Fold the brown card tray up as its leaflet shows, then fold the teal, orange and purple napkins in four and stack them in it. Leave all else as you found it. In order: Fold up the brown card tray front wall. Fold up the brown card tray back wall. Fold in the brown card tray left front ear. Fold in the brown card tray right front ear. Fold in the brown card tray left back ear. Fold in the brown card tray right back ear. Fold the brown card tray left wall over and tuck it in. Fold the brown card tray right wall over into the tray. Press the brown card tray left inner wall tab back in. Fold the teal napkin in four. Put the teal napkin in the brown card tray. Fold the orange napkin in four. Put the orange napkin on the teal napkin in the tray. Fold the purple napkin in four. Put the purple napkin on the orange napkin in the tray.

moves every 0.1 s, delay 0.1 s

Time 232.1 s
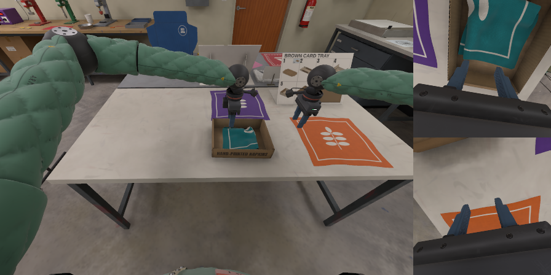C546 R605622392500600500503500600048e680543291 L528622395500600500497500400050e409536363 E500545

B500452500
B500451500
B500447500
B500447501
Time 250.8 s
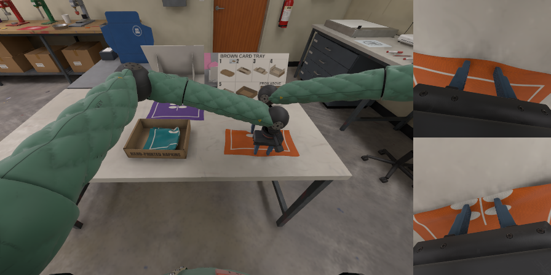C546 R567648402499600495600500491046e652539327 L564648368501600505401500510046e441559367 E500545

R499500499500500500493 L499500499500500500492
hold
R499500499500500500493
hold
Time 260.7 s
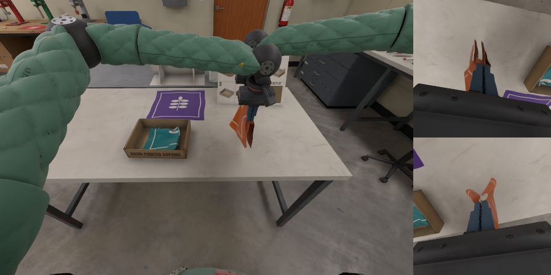C546 R543598403500600495600500494002e641515331 L541598369501600505400501506002e415531363 E500545

hold
hold
hold
hold
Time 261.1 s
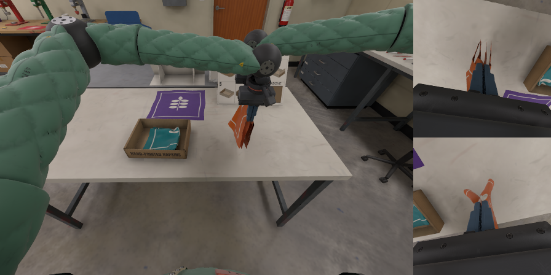C546 R543598403500600495600500494002e642515331 L541598369501600505400501506002e415531363 E500545

hold
hold
hold
hold
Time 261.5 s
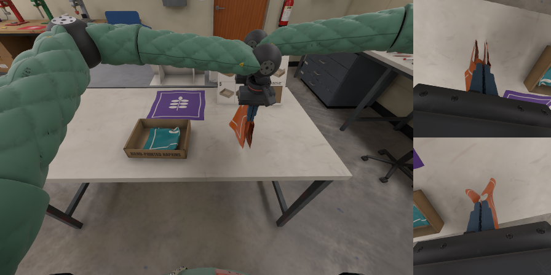C546 R543598403500600495600500494002e641515331 L541598369501600505400501506002e415531363 E500545

hold
hold
hold
hold
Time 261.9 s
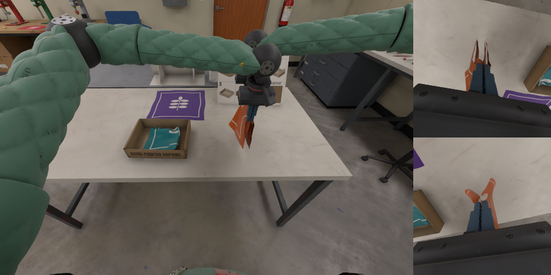C546 R543598403500600495600500494002e641515331 L541598369501600505400501506002e415531363 E500545

hold
hold
hold
hold
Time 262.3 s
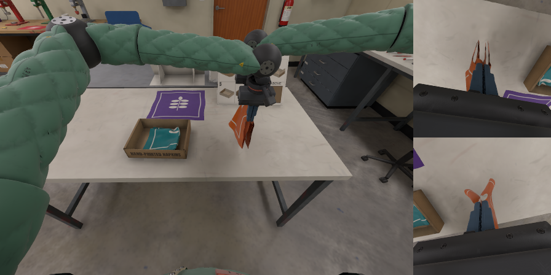C546 R543598403500600495600500494002e641515331 L541598369501600505400501506002e415531363 E500545

hold
hold
hold
hold
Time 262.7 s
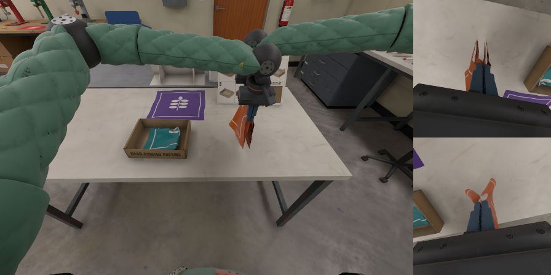C546 R543598403500600495600500494002e641515331 L541598369501600505400501506002e415531363 E500545

hold
hold
R496496499500499500500 L496497499
R482487499 L483488499501499500500
R466478500500499500500 L468478499501498501500
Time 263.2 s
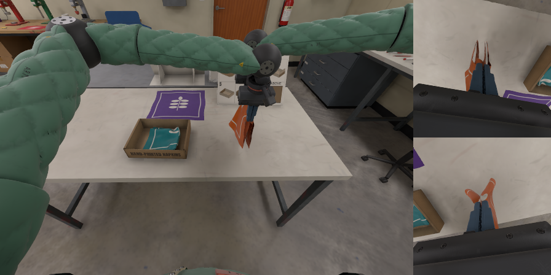C546 R543598403500600495600500495002e641515331 L540598369501600505400501506002e414531363 E500545

R455477500500499499500 L457476499
R450481499e461491523 L451480498e458493486
R449485499e460493522 L449485499
R450488499e459497522 L450488499
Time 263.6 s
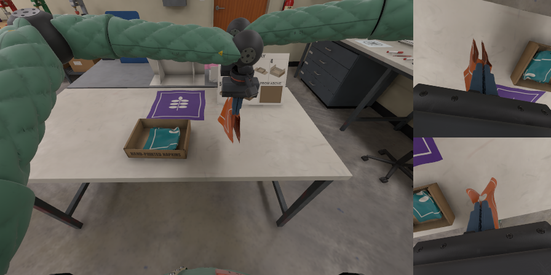C546 R522589404500600495600499496002e625508340 L521589369500600506400500504002e393525356 E500545

R450491499e457498522 L450491499
R447493499 L448493499
R445496499 L446496499
R446499499 L446498499
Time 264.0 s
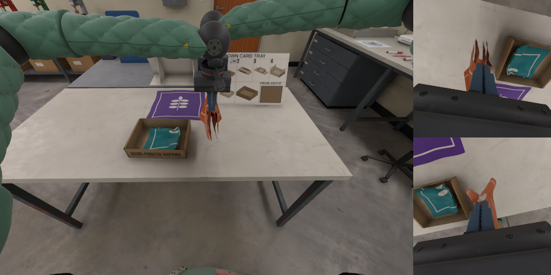C546 R503586404500600494600500496002e611506346 L501586370500600506400500504002e377525349 E500545

R446499499 L446498499e454509472
R447498499 L446498499e455507469
R449498499 L448498499
R449499498e448507513 L449499499
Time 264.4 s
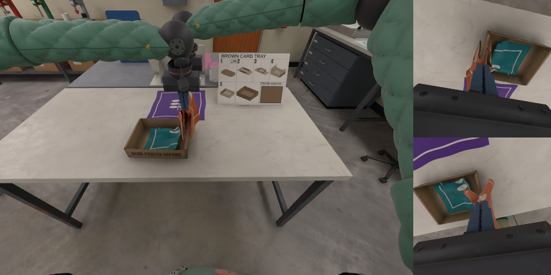C546 R477586404501600494600499496002e587507355 L475585370501600506400500504002e351529332 E500545

R448498499e446507511 L449499499
R449498499e447511510 L449498499
R450499499e447513508 L450498499
R451498499e447513506 L451498499
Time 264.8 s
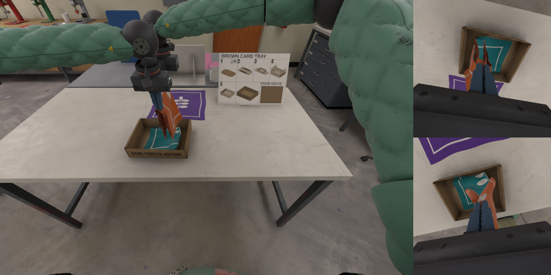C546 R457586405501600494600499496002e572507358 L455586370500600506400500505002e339532320 E500545

R454498499e449513504 L454498499
R456499499e449514502 L456498499
R460499499e452514500 L460499499
R463499499 L463499499
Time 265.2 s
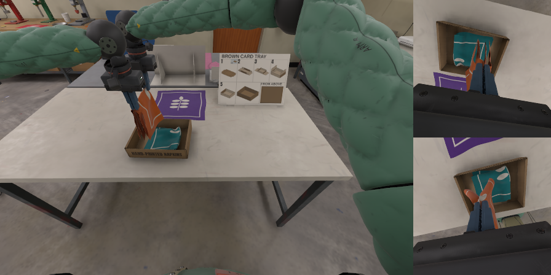C546 R433586405501600494600499496002e548511359 L432586371500600505400500504002e324536301 E500545

R467499499 L467499499
R472500499 L472500499
R479501499 L479501499
R486502499 L486502499
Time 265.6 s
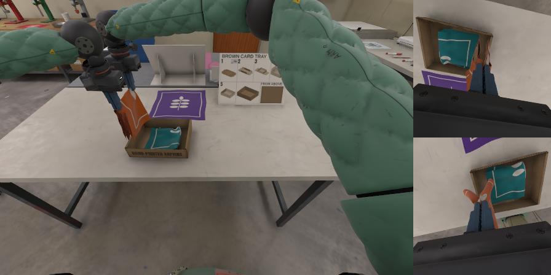C546 R421586405500600494600499496002e537513358 L419586371500600505400500504002e319539292 E500545

R494501499 L494501499
L499499499
hold
hold
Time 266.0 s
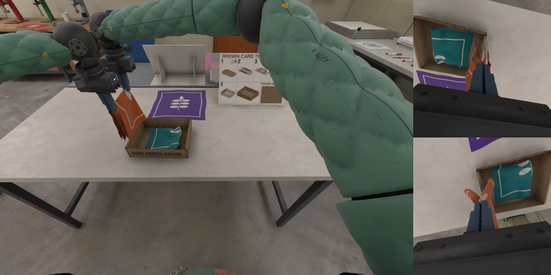C546 R417587405500600495600500496002e533514358 L415587371500600505400500504002e318540289 E500545

hold
hold
L502498499
R504499499 L504498499
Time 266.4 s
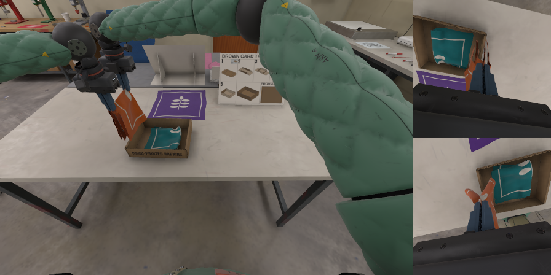C546 R417587405500600495600500496002e533514358 L415587371500600505400500504002e318540289 E500545

R505499499 L505498499
hold
hold
hold
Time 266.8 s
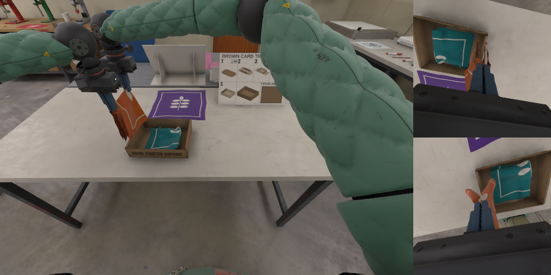C546 R417587405500600495600500496002e534514358 L416587371500600505400500504002e318540290 E500545

hold
hold
hold
hold
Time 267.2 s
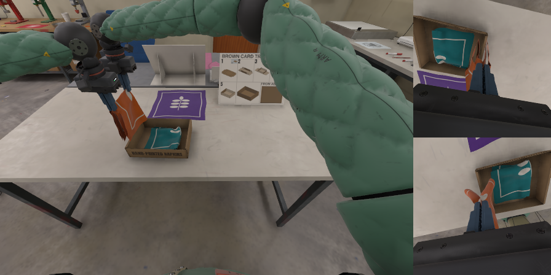C546 R417587405500600495600500496002e534514358 L416587371500600505400500504002e318540290 E500545

hold
hold
R502507500500500505500 L502507500501500505500e504499509
R503516501500500510500 L504516501501500510500e509497518
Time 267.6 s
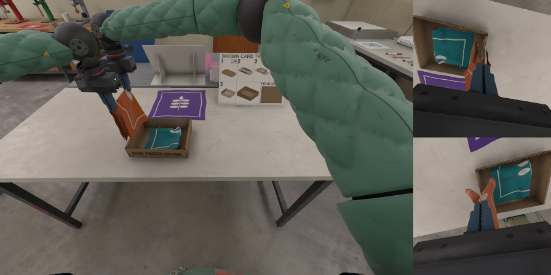C546 R417587405500600495600500496002e534514358 L416587371500600505400500504002e318540290 E500545

R508523501500500512500 L508522502500499512500
R510525500501500512500 L510525501500499511500
R509526499501500511500 L509527499500500510500
R508526498500500510500 L507526497501500510500
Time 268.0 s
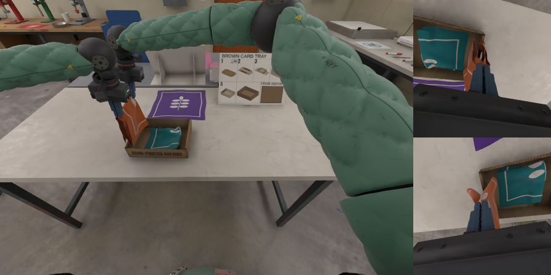C546 R420597406484599495599515496002e545521361 L418596372485599506401484504002e322539299 E500545

R509524497500500508500 L508523497501500509500
R512520498501500507500 L512520498500500507500
R518517498500500506500 L519518498500500506500e517503527
R525515499500500505500 L525515499500500505500e522502531
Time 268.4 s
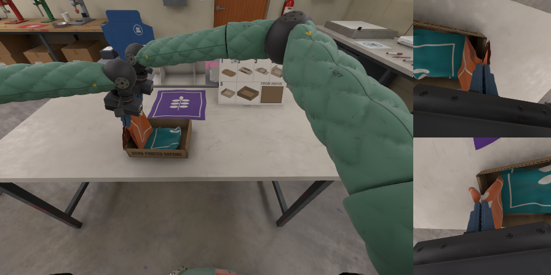C546 R423608406472596496596528496002e556529364 L422608372472596507404472504002e328542308 E500545

R529516499500500504500 L529515498500500504500e523504531
R532518498500500503500 L532518498
R533522497500499502500 L533522498500500502500
R533524498500500502500 L533525498500500502500
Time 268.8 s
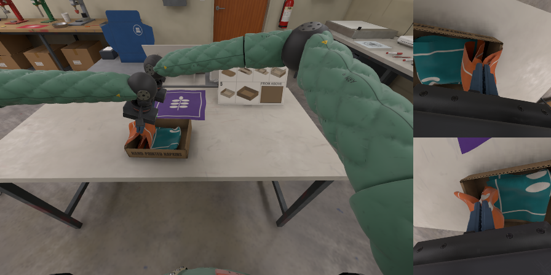C546 R435616405466594496594534496002e569534365 L433616371466594507406466503002e337542320 E500545

R534527498500500502500e524519500 L533527497
R534527498 L533527498
R532526497500500501500 L533526498500500501500
R529523498500500501500 L530523498501500502500
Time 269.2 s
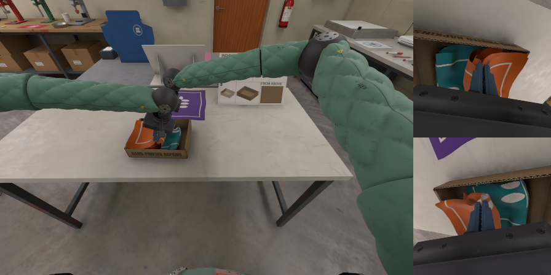C546 R449629405464593496593536497002e583540364 L447628370464593507407464503002e349548333 E500545

R527519499500500502500 L527520498501500502500
R525516498500500502500 L525517498500500502500
R520512498500500503500 L521512498500501502500e524509517
R517508499 L516508498500500502500e521506514
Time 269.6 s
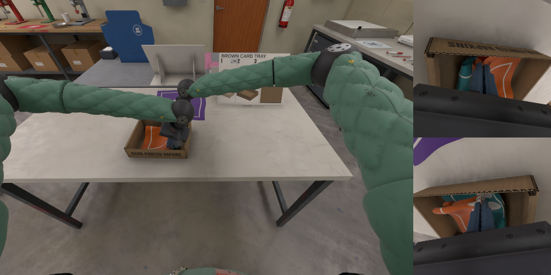C546 R461639404461592496592539497002e595547361 L460639370461592507408461503002e363554344 E500545

R510504498500500501500 L510503499e514503509
Le507503504
hold
L500500498
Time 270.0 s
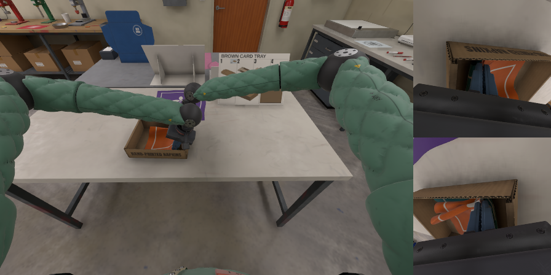C546 R464641404460591496591540496002e597548360 L463641370460591507409459503002e366555346 E500545

hold
hold
hold
hold
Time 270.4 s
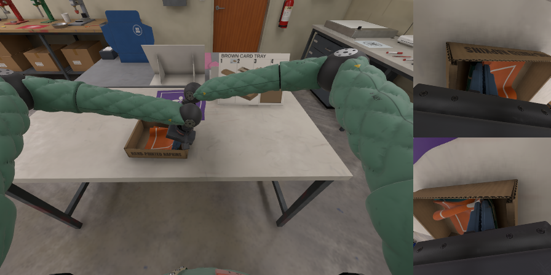C546 R464641404460591496592540496002e597548361 L463641370460591507409460503002e366555346 E500545

R501497499501500500514 L500497499500500501514
hold
R501497499 L501497499
R502497499500500501506 L502497499500500500506
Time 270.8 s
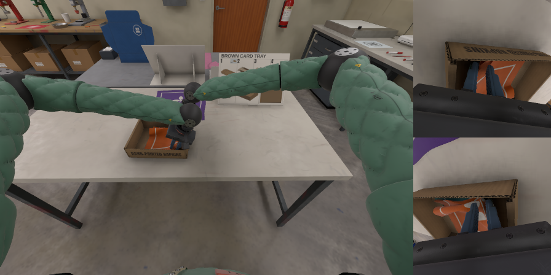C546 R464640404460591496592540497016e598548361 L463640370459591507409459503016e366554346 E500545

R504491499 L504491499
R507485500500500500506 L507485498501500500505
R509479500 L510480497
R509478499500500499496 L509479497500500499496
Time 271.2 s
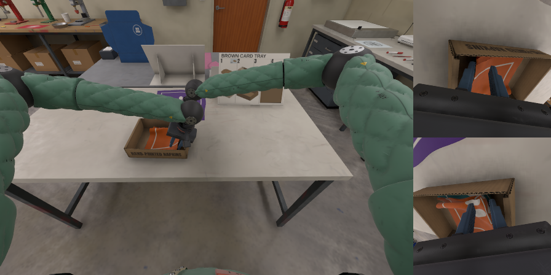C546 R466636404459591496591541497028e600546360 L465636369460591507409459503028e367553347 E500545

R503478499500500493500 L503478499499500493500
R496479499499500487492 L497479501499500487494
R491479499499500484500 L492480501500500485500
R493481499500500485500 L492482501500500485500
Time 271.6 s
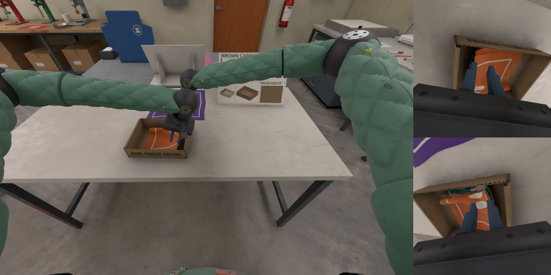C546 R466627404471596495596529496020e595538360 L465627370472596507404471504021e361550343 E500545

R497488498500500490500 L496488501500500490500
R501495499 L501495499
hold
hold
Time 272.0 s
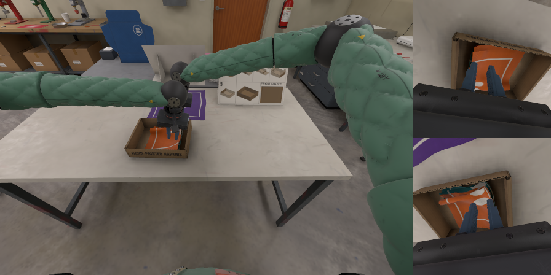C546 R466624404483598495598517496020e588530361 L464623370483598506402483504021e353551337 E500545

hold
hold
R498498498 L499499498
R498498498 L499499498
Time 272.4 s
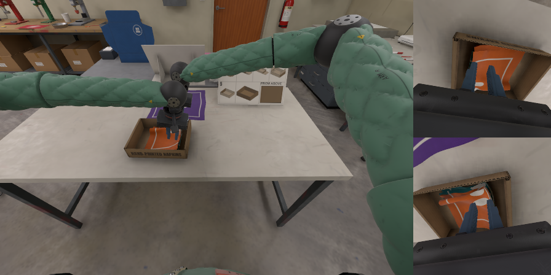C546 R465624404483598495598517496020e587530361 L464623370483598506402483504021e353551336 E500545

hold
hold
hold
hold
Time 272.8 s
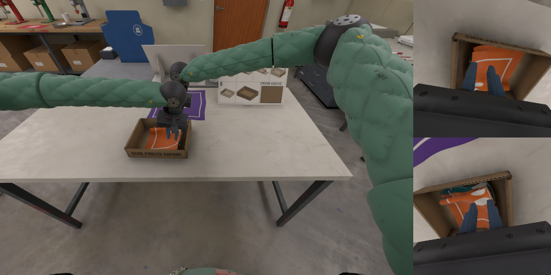C546 R465624404483598495598517496020e587530361 L464624370483598506402483504021e352551336 E500545

R501510499500500500490 L501510500500500500490
R501522499501500499480e491515504 L501522501500501499480
R501527499e488517505 L501527501
R501525500 L501525501500500499500
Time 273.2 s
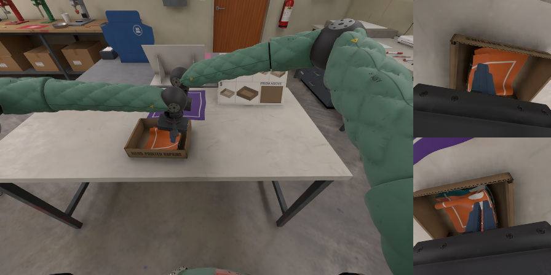C546 R465630404484599496599516496000e585532362 L464630371484598506401484504000e352553337 E500545

R502520500500501499500 L502520500500500499500
R503514499 L503515500500500499500
R503512498 L502513499
R502513499 L502513498500500499500e503507502
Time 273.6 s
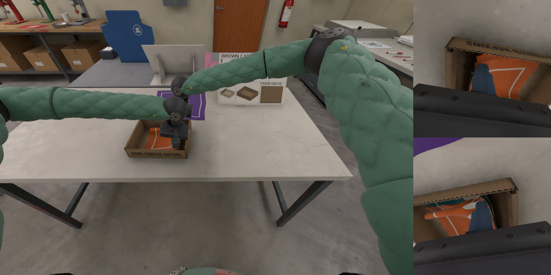C546 R466639404485599495599515496000e584537363 L464640371485599506401485504000e353559336 E500545

R502513500500500499500 L502513499
R502512499 L502512499
R501507499 L502507499
hold
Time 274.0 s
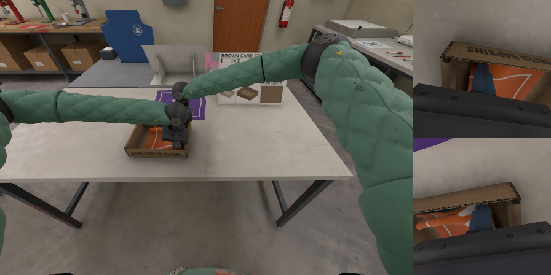C546 R466645404486599495599514495000e583540364 L465645371486599506401486505000e354561337 E500545

hold
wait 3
R502499499 L502498500
R503499499
L502498500
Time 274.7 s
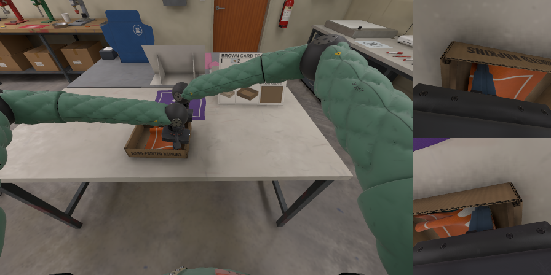C546 R466645404486599495599514495000e583540364 L465645371486599506401486505000e354561337 E500545

hold
hold
R500489500 L500490499500500499500
R500479500500500499500 L500480498
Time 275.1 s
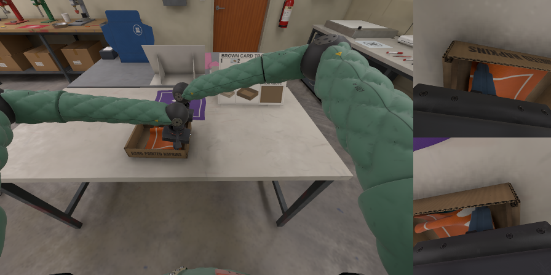C546 R466645404486599495599514495000e583540363 L465645371486599506401486505000e354561337 E500545

R500475499 L500476498500500499500
R501474499501499499510 L498476498500500499500
R508467500501496498507e501486498 L486477501500498497500
R517461501501492498510e508482496 L472481505500497494500
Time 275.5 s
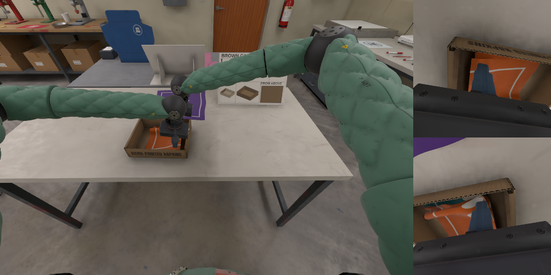C546 R466636405487599496599513496000e584535363 L464636371488599506401488505000e352557336 E500545

R528465502502488497500 L461489510500498492500
R535477502503485497509 L458496516500500492500
R534488503502485498500 L460503523500500495500
R529496504501485499500 L465509528
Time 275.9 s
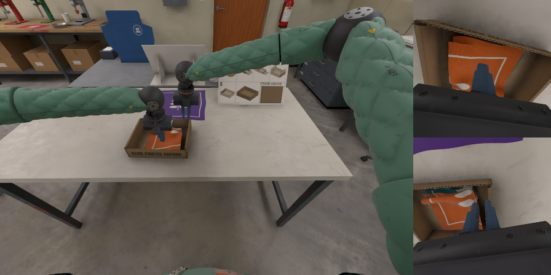C546 R479622406492600497598508517013e596526359 L447632378500600505400499502000e335557318 E500545

R526499505500485499500 L473512532e499505498
R525499505501485499505 L480513534e505503506
R525498503501484499500 L489512531
R525498502501485499503 L496510527
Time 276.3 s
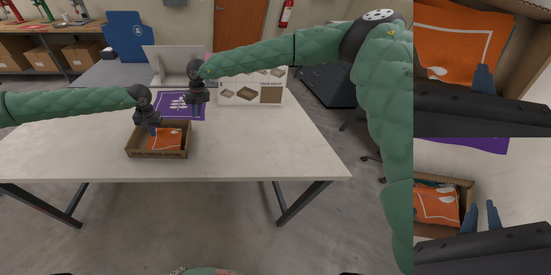C546 R489622408494600497593507536018e601527357 L436637390500600505400500502000e334558317 E500545

R525497503501485500500 L500507525
R525499504501485500500 L502508522
R525499504501485500500 L502510518
R525499504501485499505e510505497 L501511514
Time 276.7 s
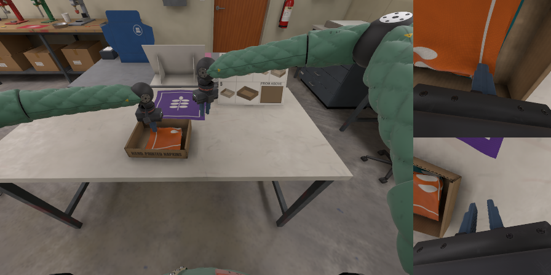C546 R499622410495600497582506557021e609528354 L435642401500600505400500502000e338560322 E500545

R525499503501485499500 L500507507
R524498503501485500503 L500498501
R525498503501485500500 L502482500
R526498504501485499500 L504466500500499500510
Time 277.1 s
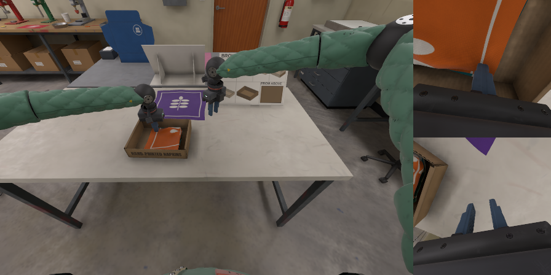C546 R510622411497600497567504574029e617529351 L435645405500600505400500502000e339562323 E500545

R525499504501485499500 L506456501499495500507e507484508
R523499503500486500500 L508455503498492500500e508483510
R514499501500491500500 L506470502499494500500
R506500500500497500503
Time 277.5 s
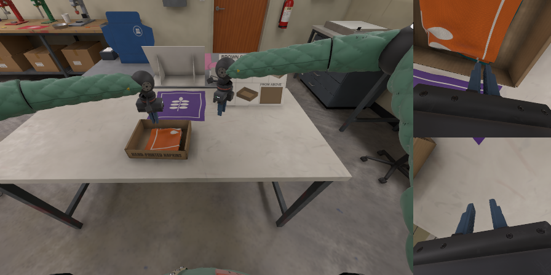C546 R521622414498600498547503588029e624531348 L437627407500600504400500494004e340554325 E500545

hold
hold
hold
L502498499
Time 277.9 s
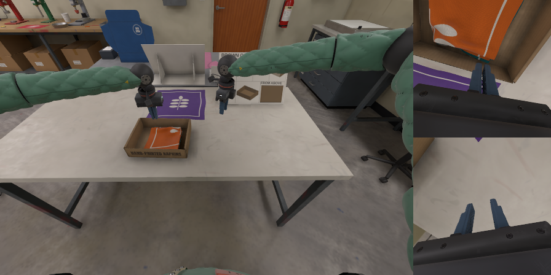C546 R521621414498600498546503589032e624530347 L437625407500600503400500493004e340553325 E500545

hold
hold
R501499499
R502499499500499500503e494501504 L502498499500499500505
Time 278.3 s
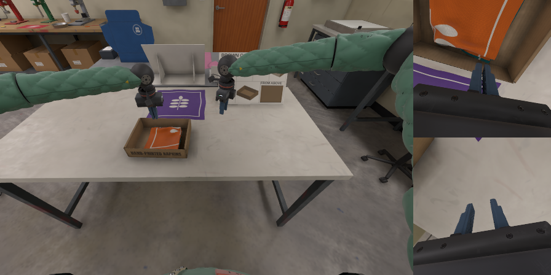C546 R521621414498600498546503589032e624530347 L437625407500600503400500493004e340553325 E500545

R511499501501493500500e500502501 L506497501500493500500
R521498503501487499500 L510497503500486500507
R526499503501486499500 L513497504500483500500
R526498504501485500505 L514496505500482499503
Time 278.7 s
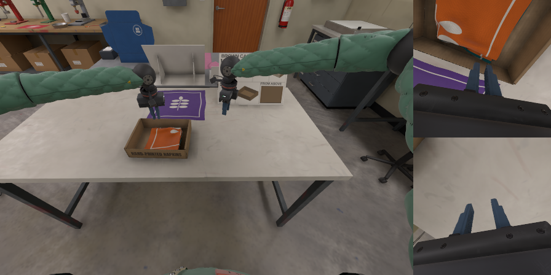C546 R526622414499600498537502593035e627530346 L439626408500600503402500483011e342553327 E500545

R525499504501485500500 L512497504500482499500
R524499504501485500500 L512497504499482500504
R524498504501485499500 L512497504499482500500
R523498503501486499500 L512497504500483500503
